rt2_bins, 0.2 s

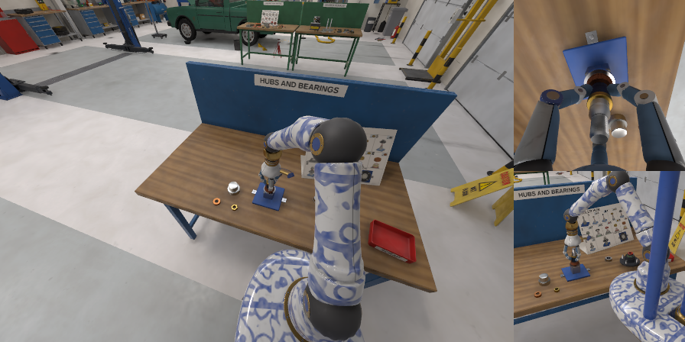R 522 125 108, 0 0 -100, -55 83 0, 25, tips 0 -20 146, 18 11 146, -18 11 146. Base. Camera 19 156 760, 67 4 -75, 6 -100 0

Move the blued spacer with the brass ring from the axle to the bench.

0 127 128 129 128 128 128 236 128 124 131 132 130 132 123 131 132 128 128 128
